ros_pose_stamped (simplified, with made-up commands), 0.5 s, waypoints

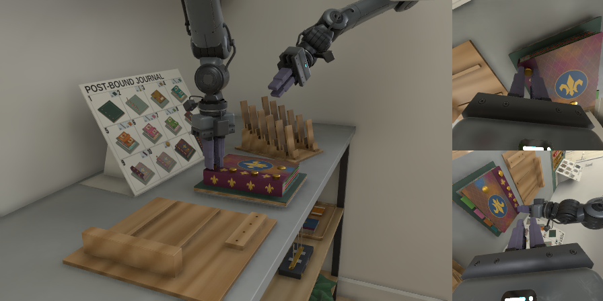R 337 -145 1061, 30 79 -54, 16 52 84, 13. L 442 14 896, 0 0 -100, -54 -84 0, 17. Base. Camera 23 872 1220, 39 -87 -29, -91 -41 -1
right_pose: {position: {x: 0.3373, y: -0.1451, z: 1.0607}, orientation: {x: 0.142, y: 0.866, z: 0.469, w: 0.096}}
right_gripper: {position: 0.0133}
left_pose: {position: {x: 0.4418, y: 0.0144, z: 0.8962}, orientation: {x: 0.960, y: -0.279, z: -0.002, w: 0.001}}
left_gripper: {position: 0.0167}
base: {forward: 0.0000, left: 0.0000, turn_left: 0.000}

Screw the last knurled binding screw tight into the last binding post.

right_pose: {position: {x: 0.3372, y: -0.1453, z: 1.0610}, orientation: {x: 0.142, y: 0.866, z: 0.469, w: 0.096}}
left_pose: {position: {x: 0.4461, y: 0.0166, z: 0.8941}, orientation: {x: 0.651, y: -0.759, z: -0.001, w: 0.001}}
left_gripper: {position: 0.0105}
base: {forward: -0.0001, left: -0.0001, turn_left: 0.000}
